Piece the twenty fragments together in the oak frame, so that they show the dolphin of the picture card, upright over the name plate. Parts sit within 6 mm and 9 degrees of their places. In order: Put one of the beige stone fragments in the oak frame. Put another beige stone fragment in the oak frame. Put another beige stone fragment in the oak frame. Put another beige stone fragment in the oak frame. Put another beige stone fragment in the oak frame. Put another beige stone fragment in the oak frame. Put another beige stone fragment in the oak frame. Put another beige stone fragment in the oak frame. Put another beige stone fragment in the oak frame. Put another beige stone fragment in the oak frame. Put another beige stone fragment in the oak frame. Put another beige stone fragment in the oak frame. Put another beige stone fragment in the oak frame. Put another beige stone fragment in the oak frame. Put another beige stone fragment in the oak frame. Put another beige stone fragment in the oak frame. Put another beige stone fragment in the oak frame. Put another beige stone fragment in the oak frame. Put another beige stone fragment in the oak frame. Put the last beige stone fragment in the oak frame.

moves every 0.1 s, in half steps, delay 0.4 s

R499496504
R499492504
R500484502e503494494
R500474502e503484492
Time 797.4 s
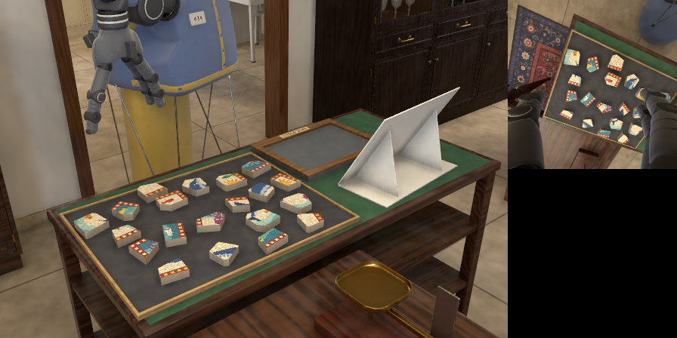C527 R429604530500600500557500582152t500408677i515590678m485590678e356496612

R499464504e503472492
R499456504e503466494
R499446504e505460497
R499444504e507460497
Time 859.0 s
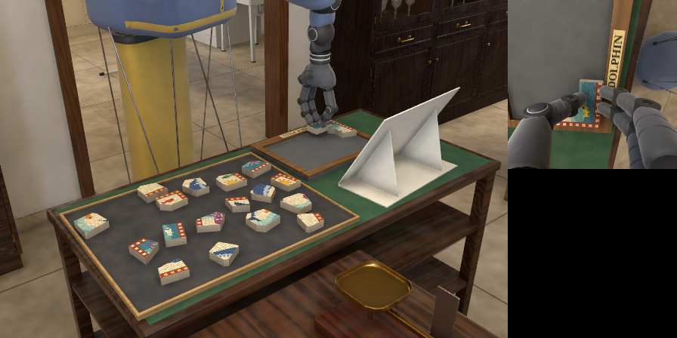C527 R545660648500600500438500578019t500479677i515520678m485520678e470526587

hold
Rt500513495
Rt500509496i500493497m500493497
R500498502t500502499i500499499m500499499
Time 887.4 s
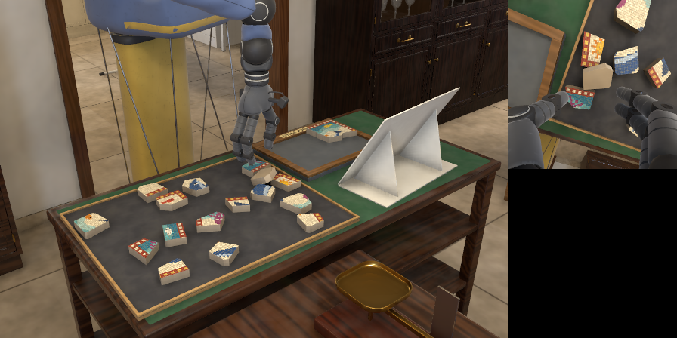C527 R497651577499600500445499417079t500449677i515549678m485550678e399522572

hold
hold
R498496502
R496496501
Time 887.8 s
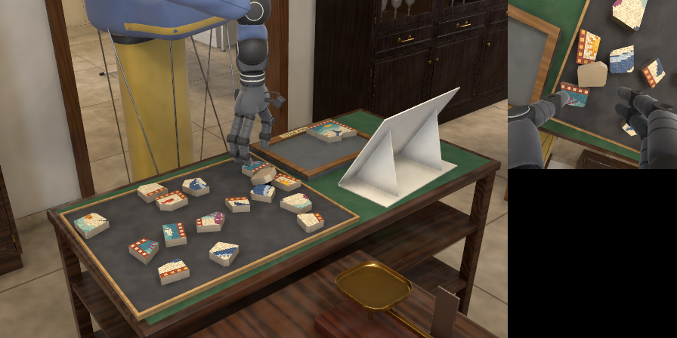C527 R496651576500600500446499416079t500449677i515549678m485550678e397522572

hold
hold
R502502502497498495500t500502500i500499500m500498500
R504508501495498491500i500498500
R502510500493500483500t500507499i500495499m500495499
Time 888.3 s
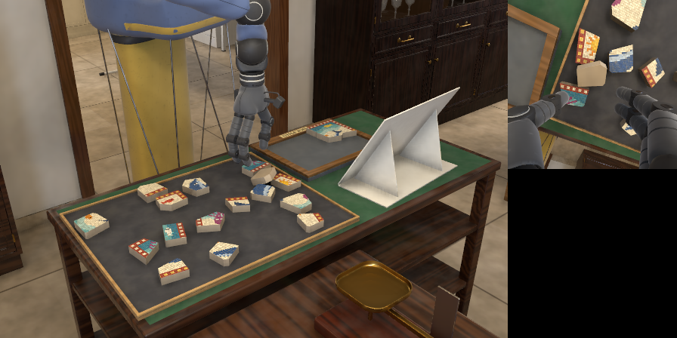C527 R496650575500600500446499416079t500449677i515549678m485550678e397522572

R504510499489500476500t500503500i500498500m500498500
R504512499486498472500t500499500i500501500m500501500
R508512499486498470500m500501500
R508514499486500470500t500498500m500501500
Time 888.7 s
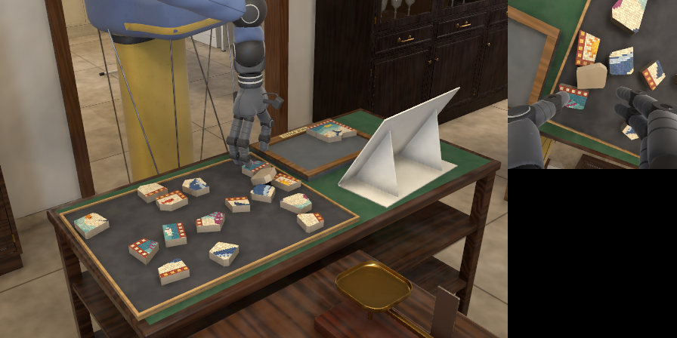C527 R496653575506600496447500415074t500451677i515547678m485548678e392524572

R506514499488500472500
R502516498491500476500
R502516498495500483500
R508524499495498491500e496508501
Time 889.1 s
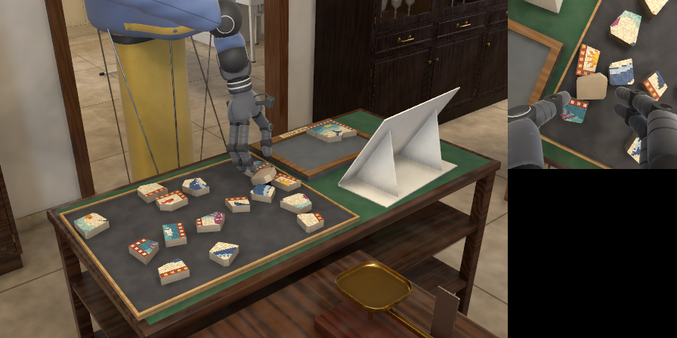C527 R499656574526596486448502415074t500451677i515548678m485548678e378529574

R512530498
R510524500500500498500
R504510501
R500500502
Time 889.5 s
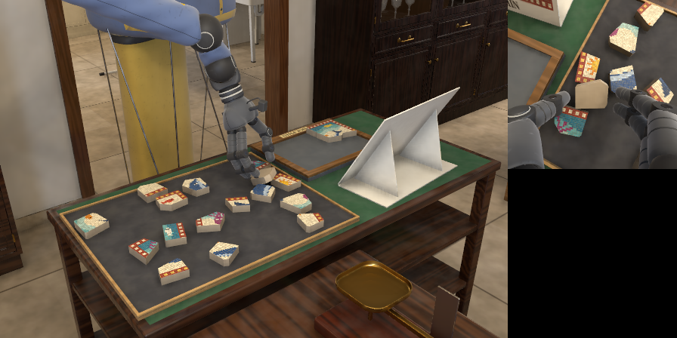C527 R500660572536591481448503415075t500451677i515548678m485548678e372532575

hold
hold
Rt500504500i500496500m500496500
Rt500505500i500495500m500495500
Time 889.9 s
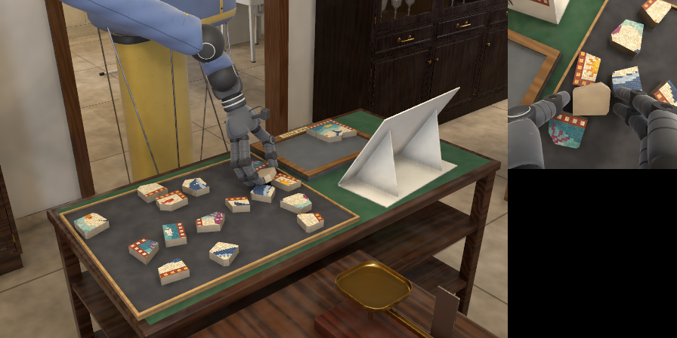C527 R502664572537591481448503415074t500451677i515548678m485548678e374533575

Rt500505500m500495500
Rt500505500i500495500m500495500
Rt500505500i500495500m500495500
Rt500499500m500495500
Rt500498500i500495500m500495500
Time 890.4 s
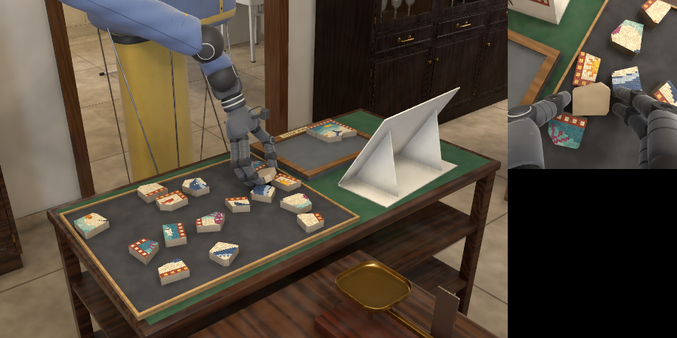C527 R502664572537591481448503415069t500454677i515547678m485544678e374533575

Rm500501500
Ri500495500m500501500
hold
Rt500503500i500498500m500497500
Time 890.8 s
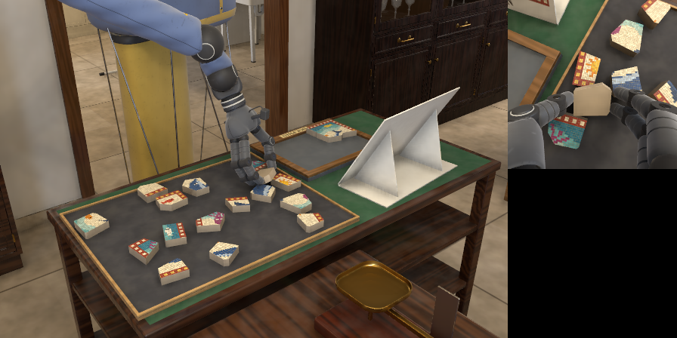C527 R502664572537591481448503415063t500456677i515544678m485540678e374533575

Rt500508499i500496500m500493499
Rt500513498i500492499m500490498
Ri500491499m500490498
Rt500512498i500491499m500487498
hold
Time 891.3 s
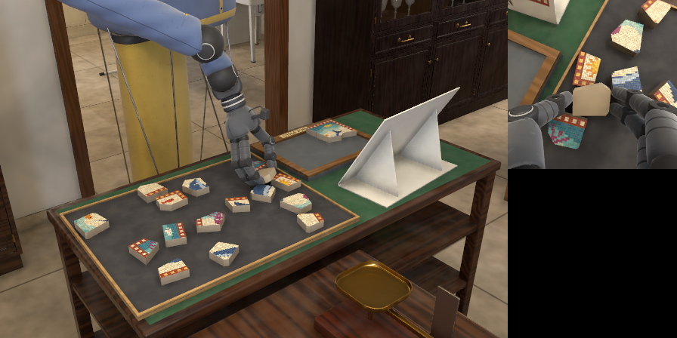C527 R502664572537591481448503415061t500457677i515542678m485539678e374533575

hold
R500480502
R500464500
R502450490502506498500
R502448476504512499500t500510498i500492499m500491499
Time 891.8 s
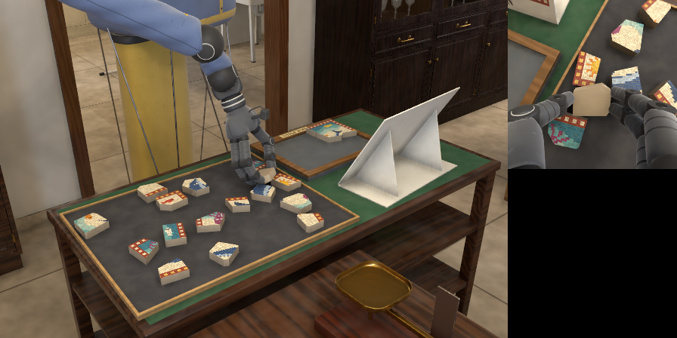C527 R502664572537591481448503415057t500459677i515539678m485539678e374533575

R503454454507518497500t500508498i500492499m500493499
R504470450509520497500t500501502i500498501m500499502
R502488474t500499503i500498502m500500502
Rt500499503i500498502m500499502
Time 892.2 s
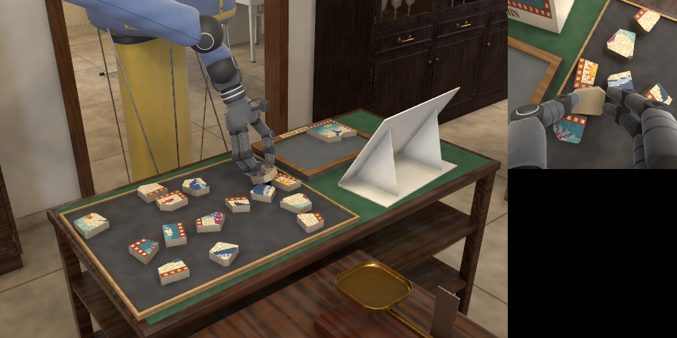C527 R502655569537591481445505417035t500471675i515531677m485526676e371531576

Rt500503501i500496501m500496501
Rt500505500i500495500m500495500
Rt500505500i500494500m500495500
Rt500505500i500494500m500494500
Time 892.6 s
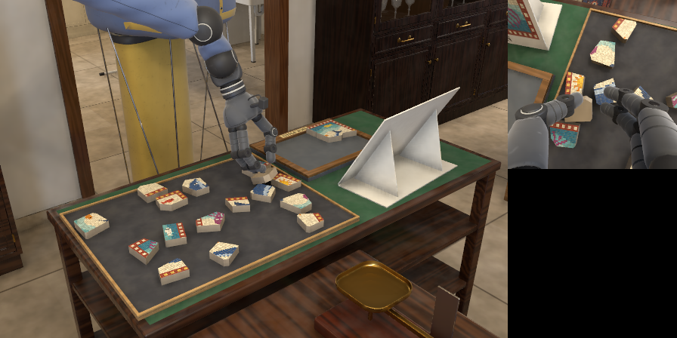C527 R502652562537591482438509422030t500473677i515527678m485524678e370531576

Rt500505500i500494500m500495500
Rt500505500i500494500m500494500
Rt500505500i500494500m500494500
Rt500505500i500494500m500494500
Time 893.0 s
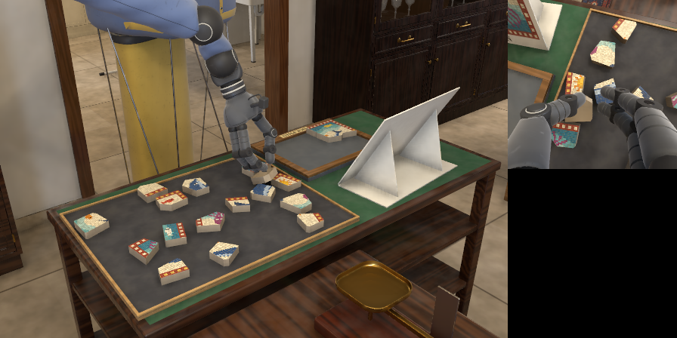C527 R502652562537591481438509422018t500479677i515521678m485518678e370531576

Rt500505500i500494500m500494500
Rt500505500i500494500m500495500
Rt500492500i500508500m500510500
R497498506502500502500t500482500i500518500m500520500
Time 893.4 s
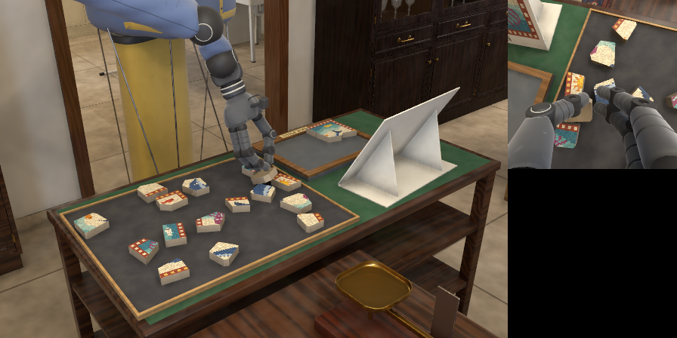C527 R502652562537591481438509422005t500485677i515514679m485511678e370531576

R496498512t500476500i500521500m500524500
R496498516503502505500t500473500i500524500m500527500
R495498519503504509500t500479500i500523500m500523500
R496500524504504511500
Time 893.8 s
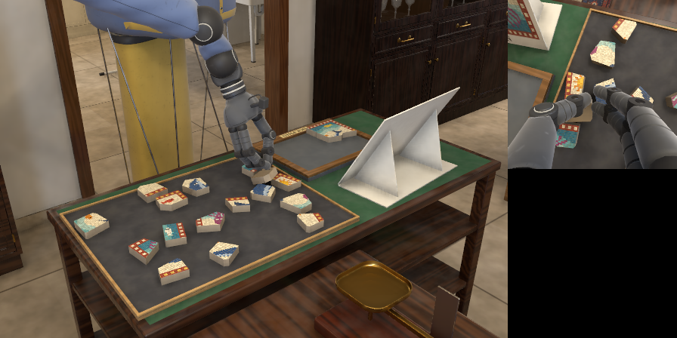C527 R502652562536592482438509422014t500480677i515517679m485517678e371530576

R494502525504502511500
R494500527504502511500
R493500529506504511500t500499500
R494502527506504511500
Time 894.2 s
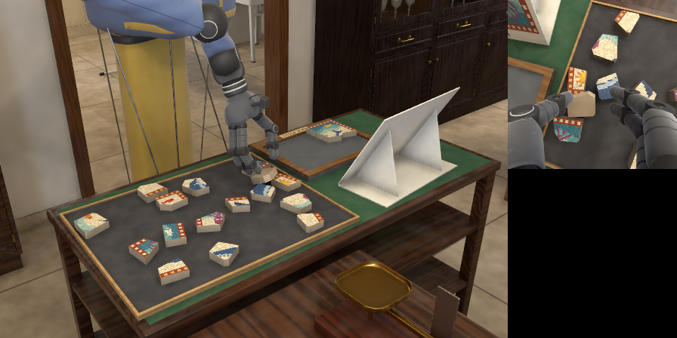C527 R501653566531594484436508424069t500453677i515544679m485545679e374530575

R492502523504502511500
R493502521503502509500
R495502517503502509500
R496504514
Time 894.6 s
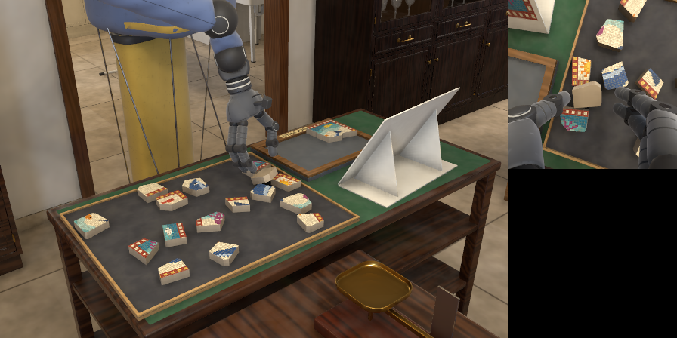C527 R500654572524596487433507426073t500451677i515547679m485547678e380529574

R501508508502500502500
R501518504
R504524501
R506524499
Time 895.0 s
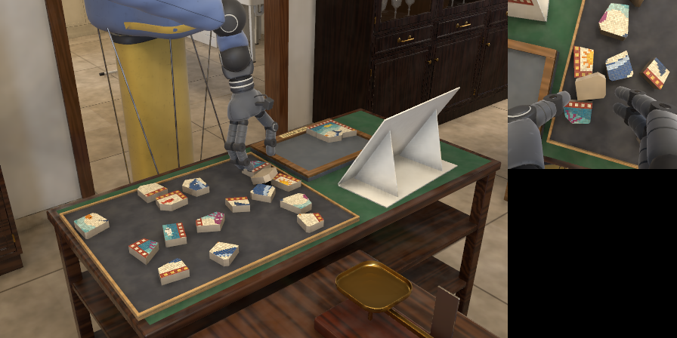C527 R498655575518598489432505427073t500451677i515547679m485547678e384529573

R504522499
R504520501e512502498
R504516503e510500498
R502510502e506504499
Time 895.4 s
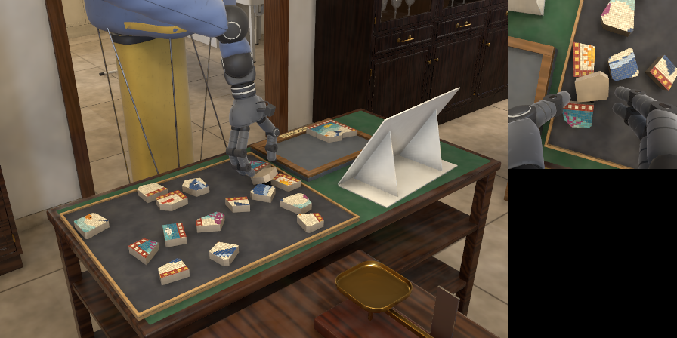C527 R499660575518598490432505427073t500451677i515547679m485547678e386531573

R502506500e502510500
R504500499498496500500
R504498499498494502500
R507498497498492502500
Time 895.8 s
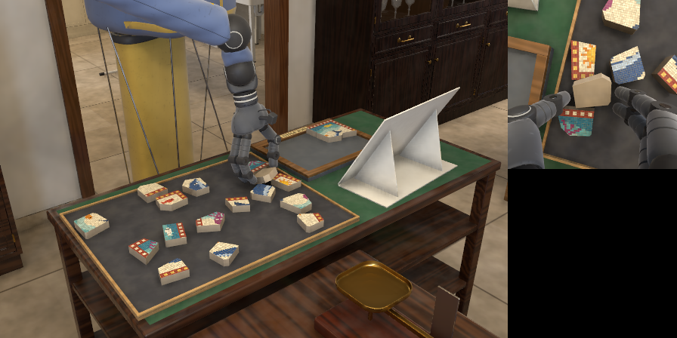C527 R500665575518598490432505427073t500451677i515547679m485547678e389531572

R509496495498490502500
R509496495498490502500
R509496497498492500500i500501500
R506496499
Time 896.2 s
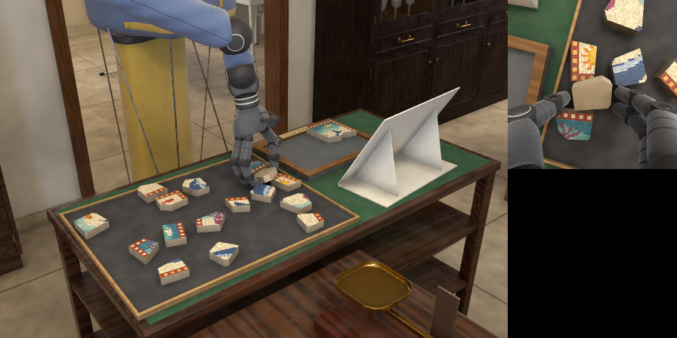C527 R501665574518598489435503424073t500451677i515547679m485547678e390532572

hold
R499496504
Rt500505500i500495500m500495500
hold
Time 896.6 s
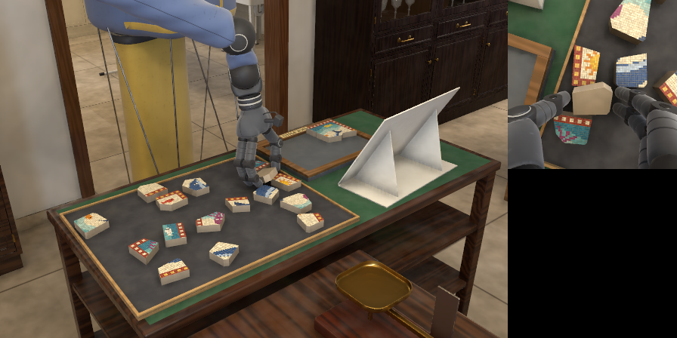C527 R503665572518598489440502420073t500451677i515547679m485547678e391531572

Rt500505500m500495500
Rt500505500i500495500m500495500
Rt500505500i500495500m500494500
Rt500505500i500494500m500494500
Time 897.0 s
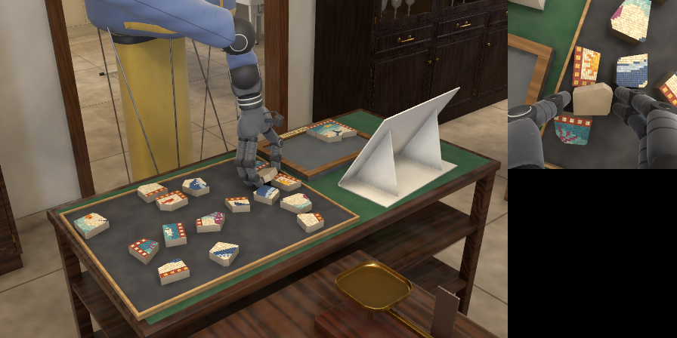C527 R503665572518598489440502420067t500454677i515545679m485544679e391532572

Rt500500499i500494500m500500499
Rt500504499i500497499m500497499
Rt500510498i500494498m500493498
Rt500515497i500492498m500490498
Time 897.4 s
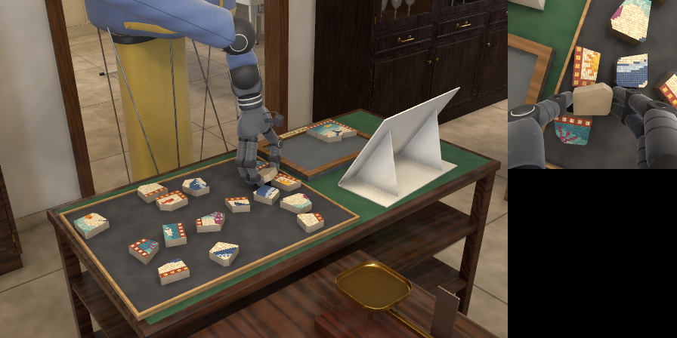C527 R503665572518598489440502420060t500457677i515539679m485540678e391532572

hold
Ri500491498
Rm500490498
hold
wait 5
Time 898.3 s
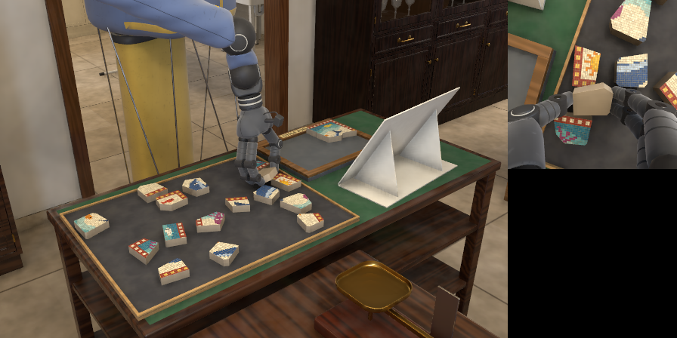C527 R503665572518598489440502420057t500459676i515539678m485540678e391532572

R501486504
R502474502
R500460500
R498450498
R498448488496506501500
R500450474490512500500
R502464460488514500500e508484499
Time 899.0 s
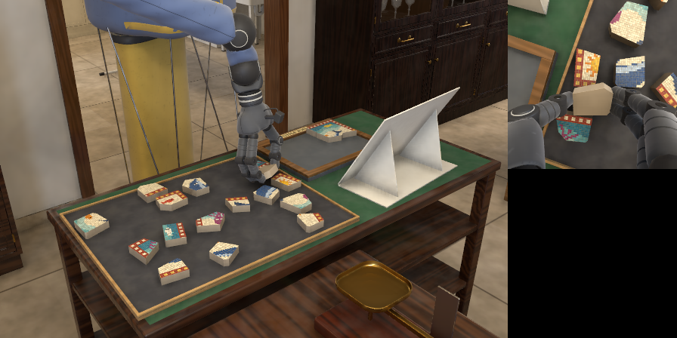C527 R503661572518598489440502420057t500459676i515539678m485540678e390530572

R504478448486516500500
R505486440482518499500
R502494434480520497500
R501498425478522497500
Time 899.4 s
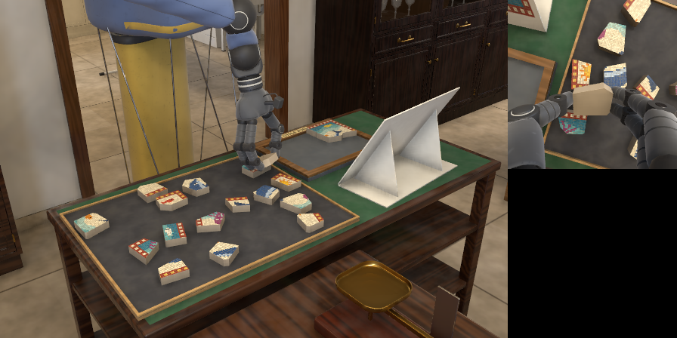C527 R503652566517597483434498425057t500459676i515539678m485540678e389526572

R500498421478522497500
R502498421477522494500
R502498421477522492500e519506497
R502498419475522490500
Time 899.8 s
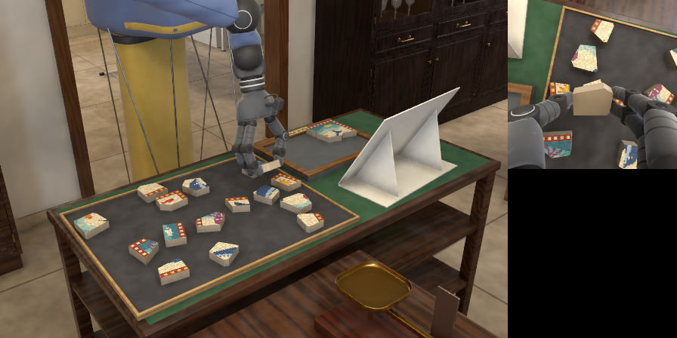C527 R503650550515593468424490436057t500459676i515539678m485540678e392526572

R504496422473522490500
R501498425473522490500
R502498432474522488500
R501500439474520486500
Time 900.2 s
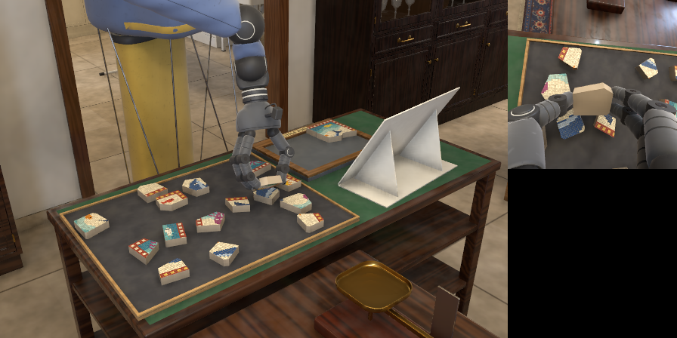C527 R504651532512586451414485452057t500459676i515539678m485540678e395527572

R502502450474520486500
R500510462474518486500
R502516472476516484500
R500524488478514485500e528526500
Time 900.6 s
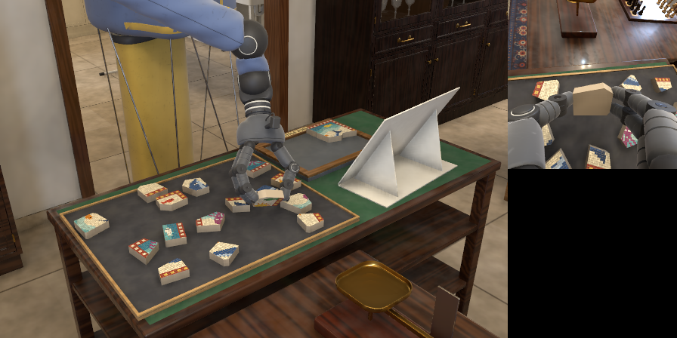C527 R504651516509575435406485469057t500459676i515539678m485540678e399531571

R498528498478514486500e536530501
R499530504480512487500
R499528506482510487500
R499522506483508489500
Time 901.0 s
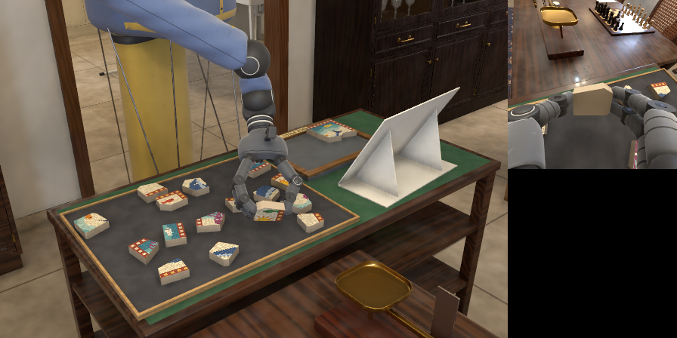C527 R504654508507562422402491484057t500459676i515539678m485540678e404535571

R499512506485506492500
R499504504491504495500
hold
hold
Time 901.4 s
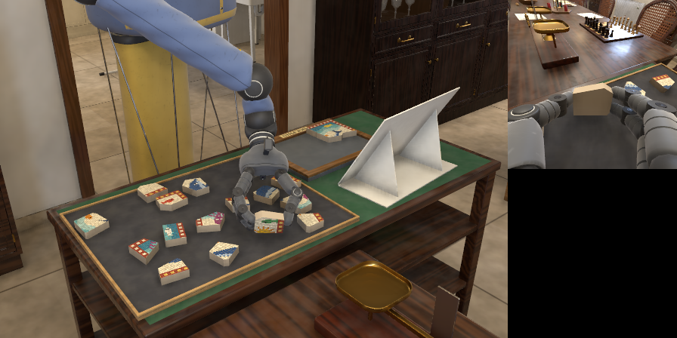C527 R504660508505551414400498493057t500459676i515539678m485540678e410542572

hold
hold
R499498504
R499500504
R500502502
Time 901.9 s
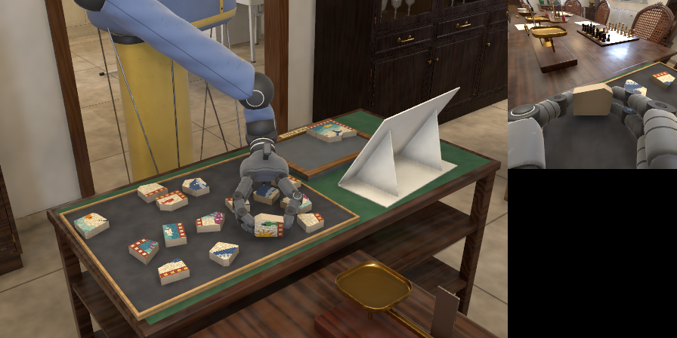C527 R504661508505547412400500495057t500459676i515539678m485540678e411544572

R500500502
R499500504
R499500504
R499500504
R499500504
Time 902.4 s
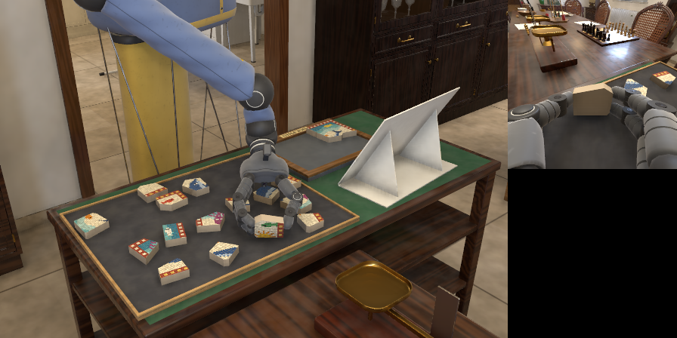C527 R504663508505547412400500495057t500459676i515539678m485540678e411545572

R499500504
R499500504
R499502504
R500494502
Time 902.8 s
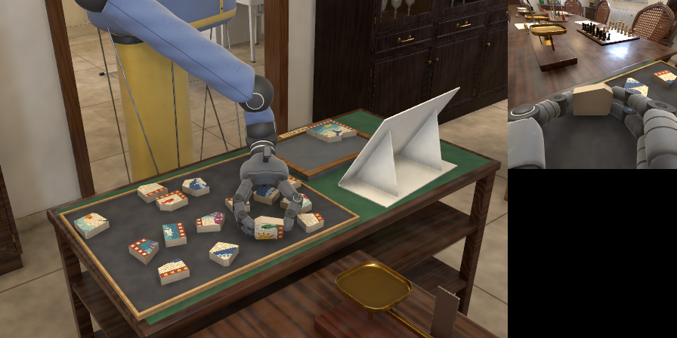C527 R504663508505547412400500495057t500459676i515539678m485540678e412545572

hold
hold
R499496504
hold
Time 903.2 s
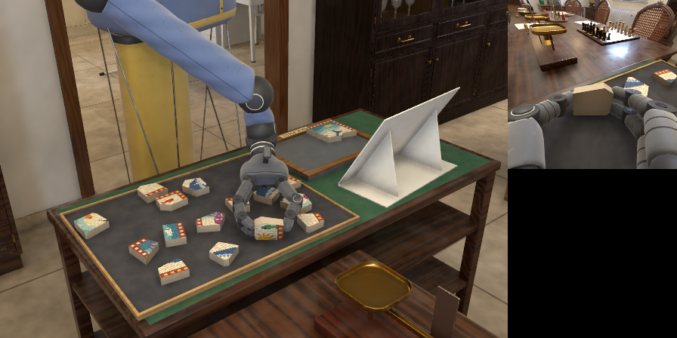C527 R504664508505547412400500495057t500460676i515539678m485540678e412545572

hold
R499498504t500509498i500492499m500492499
Rt500507499i500494499m500494499
R499498504t500506499i500495499m500495499
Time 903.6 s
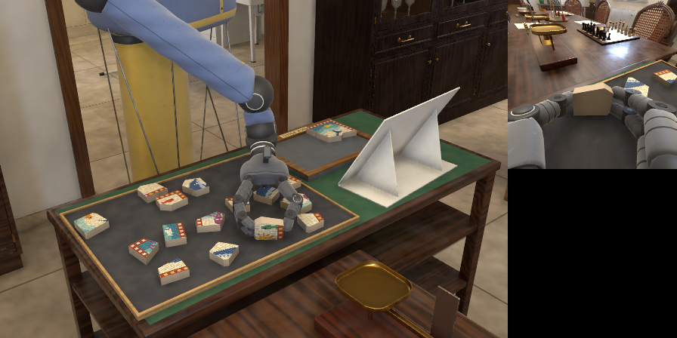C527 R504664508505547412400500495057t500460676i515539678m485540678e412545572

Rt500505500i500496500m500496500
R499498506
R499498508t500504500i500496500m500496500
R499498508i500496499
R500498510t500503499
R500498510i500497499m500497499
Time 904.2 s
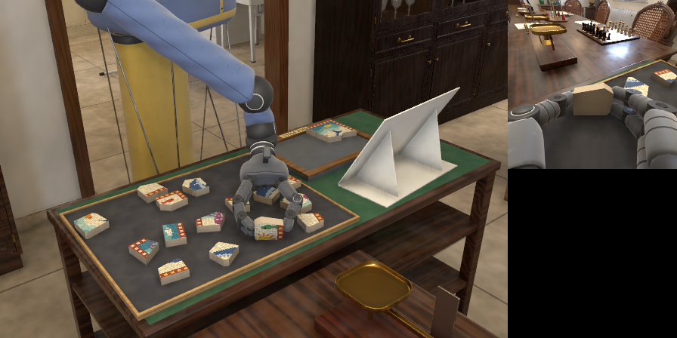C527 R504664508505547412400500495059t500459677i515540678m485541678e412545572

R500498510
R499498508i500497500
R499498508
hold
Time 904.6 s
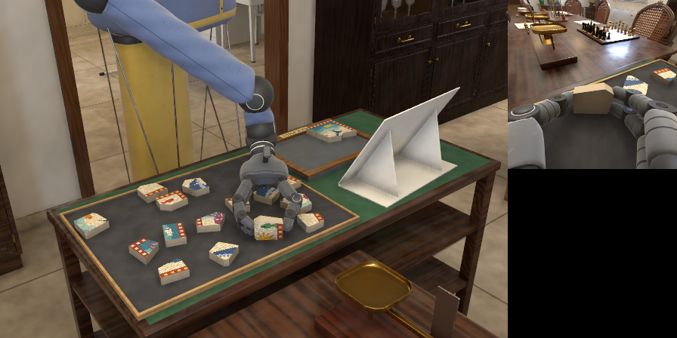C527 R504664510505547412400500495059t500459677i515540678m485540678e412546572

Rt500502500i500497500m500498500
Rt500501500i500499500m500499500
Rt500499500i500501500m500501500
Rt500498500i500502500m500503500
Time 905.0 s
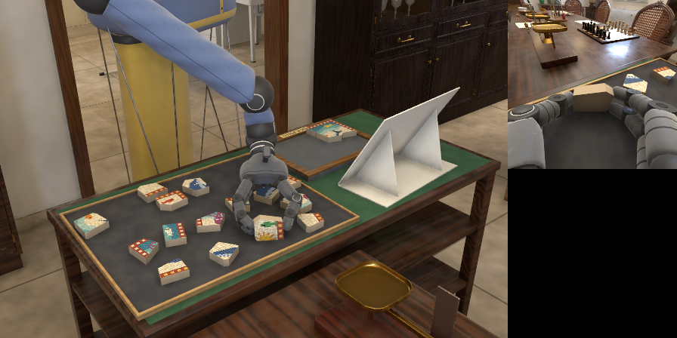C527 R503665511505547412400500495059t500459676i515541678m485540678e412546572

Rt500496500i500503500m500504500
Rt500496500i500504500m500504500
Ri500503500m500503500
R499496504t500498500m500502500
hold
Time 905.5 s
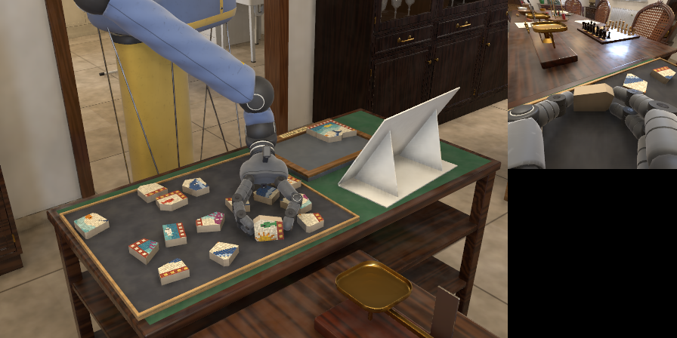C527 R503665510505547412400500495063t500457677i515543678m485542678e412546572

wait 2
R500486502502500500500
R500474502504500501500
R499460504506500499500
R499450504508502499500
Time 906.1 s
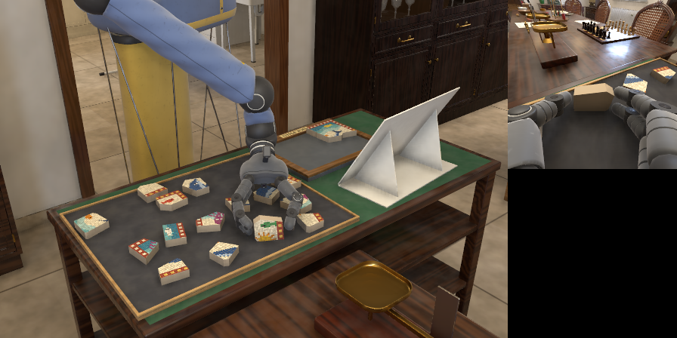C527 R503665511505547412400500495069t500453676i515545678m485545678e412546572

R500444502510502502500
R500446502510500502500
R500458502508500501500
R500468502
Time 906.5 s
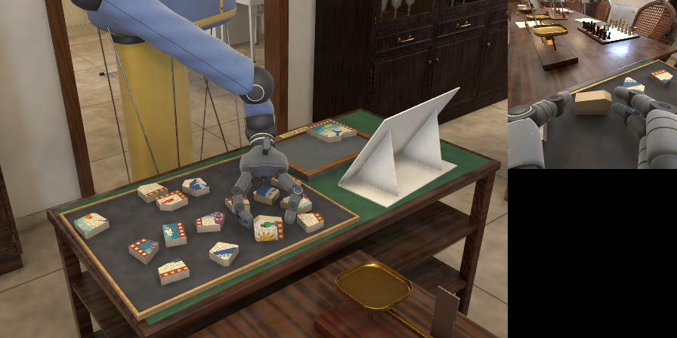C527 R503657511505551414400500495069t500453676i515545678m485545678e408543572

R502480502502500500500
R500492502
hold
hold
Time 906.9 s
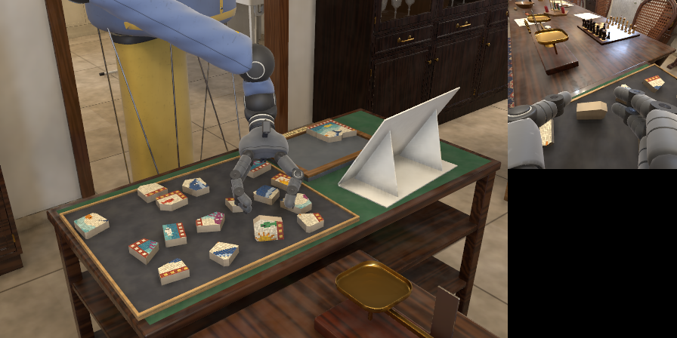C527 R504649511505556417400500494069t500453676i515545678m485545678e404539572

R500496502502500500500t500504500i500496500m500496500
R502496500506500501500t500512500i500488500m500488500
R503496496510500502500t500512500i500488500m500488500
R503496494514500502500t500512500i500488500m500488500
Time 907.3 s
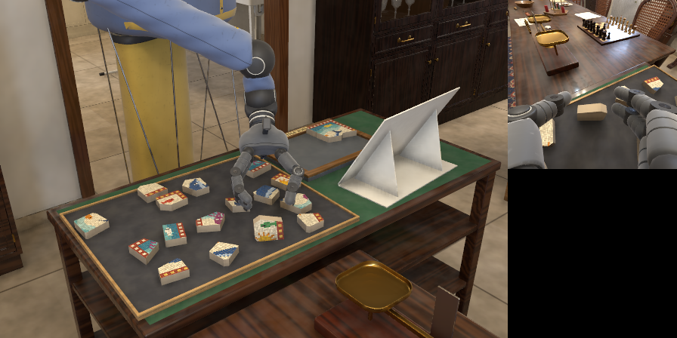C527 R503648510505556417400500494069t500453676i515545678m485545678e403539572

R503494492520500503500t500512500i500487500m500488500
R503492490524500504500t500512500i500487500m500488500
R504494488528500502500t500512500i500487500m500488500
R504496488530500503500t500502500i500498500m500499500
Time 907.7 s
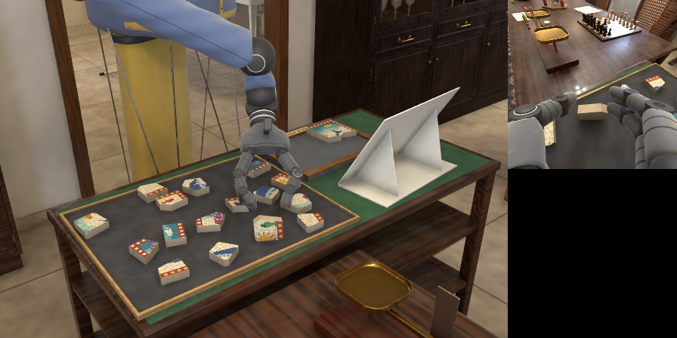C527 R504649509504562422400500494045t500465677i515534678m485533678e403538571

R506496485532498505500t500503499i500497499m500498499
R507494483534498505500t500501500m500499500
R507494483534498503500t500504499i500496499m500496499
R508494485534498503500m500497500
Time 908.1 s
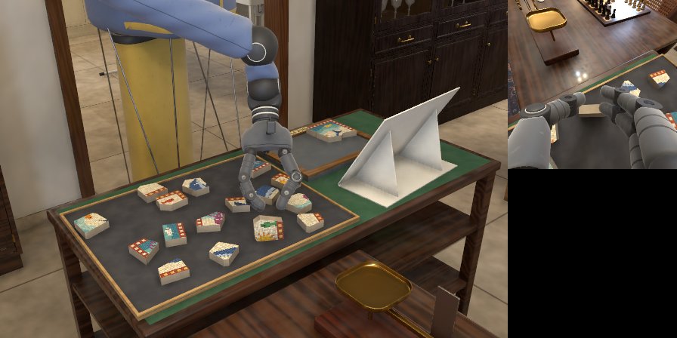C527 R505649507503576435400499494020t500478677i515520678m485521678e403536571

R507496483534500503500e546494501
R507494483534500503500t500499501i500501501m500501501
R507494483534498503500t500501500i500499500m500499500
R506496485532498503500t500501501i500499501m500497501
